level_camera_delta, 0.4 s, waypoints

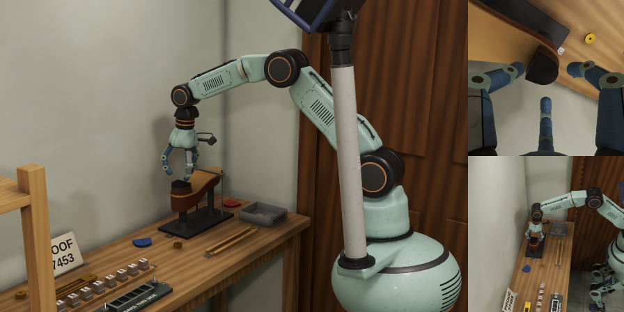R -163 621 1907, -8 100 4, -60 -2 -80, 64, tips 0 -40 147, 34 20 146, -34 20 147. Camera 827, 0 29 96, 100 0 0

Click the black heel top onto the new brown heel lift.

R568445461522500541501i500500500m499500500
